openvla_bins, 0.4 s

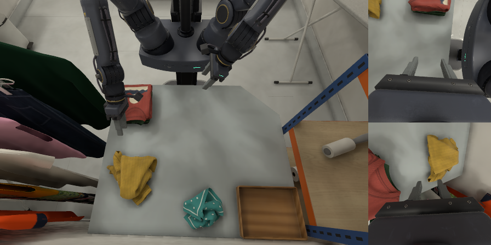R -246 26 748, 0 85 52, -4 52 -85, 40. L 84 -171 749, -40 36 84, 2 -91 41, 59. Base. Camera 817, -2 -42 -91

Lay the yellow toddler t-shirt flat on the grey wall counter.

132 157 131 110 128 128 94 160 142 120 126 129 129 137 128 128 128
